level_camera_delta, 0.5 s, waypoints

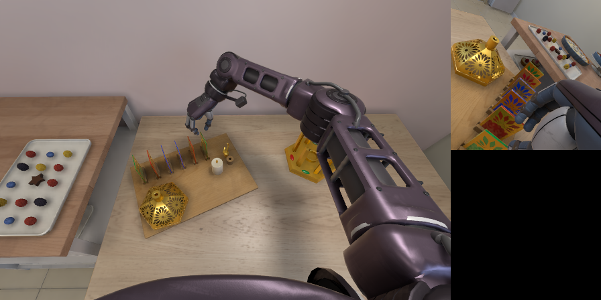R -75 459 388, -5 100 -3, -91 -6 -41, 18, tips 12 24 104, 20 55 105, 5 55 105, -9 34 56, -18 33 50. Base. Head 0 56. Camera 607, 0 83 56, 100 0 0

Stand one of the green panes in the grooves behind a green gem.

R502535498500499500501t500500500m500500500l501500499 B500500500
